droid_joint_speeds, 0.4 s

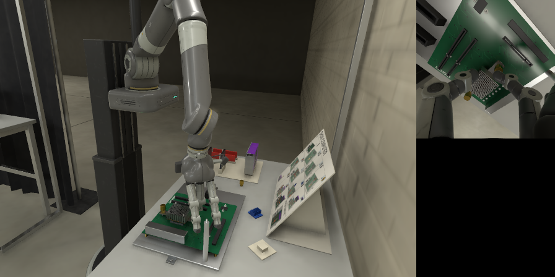R joints 33 49 -10 108 8 38 -13, 424 -303 101, -8 11 -99, 62 -77 -13, 26, tips 0 -25 176, 30 124 157, 0 24 178, -30 124 157. Torso joints 956. Base. Camera 674 -950 566, -29 89 -34, 95 32 3

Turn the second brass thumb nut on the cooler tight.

[0.14, -0.03, 0.23, 0.03, -0.81, -0.17, -1.26, 0.83, 0.000, 0.000, 0.000, 0.000, 0.000, 0.000, 0.000, 0.000, 0.000, 0.000, 0.000, 0.000, 0.000, 0.000, 0.000, 0.000]
